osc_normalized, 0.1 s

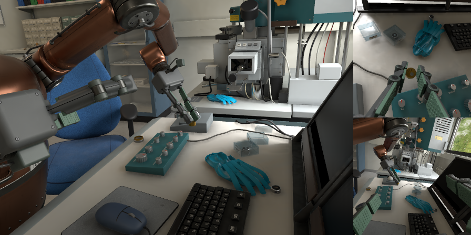R 535 -26 319, 16 99 -7, 89 -11 44, 138. L 522 456 119, 61 -28 -74, -42 -91 -1, 23. Camera 812 -387 440, -35 87 -34, 93 35 -7

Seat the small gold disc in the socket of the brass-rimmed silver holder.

[0.000, 0.000, 0.000, 0.000, 0.000, 0.000, -1.00, -0.135, 0.020, -0.002, 0.001, 0.008, -0.006, 0.83]
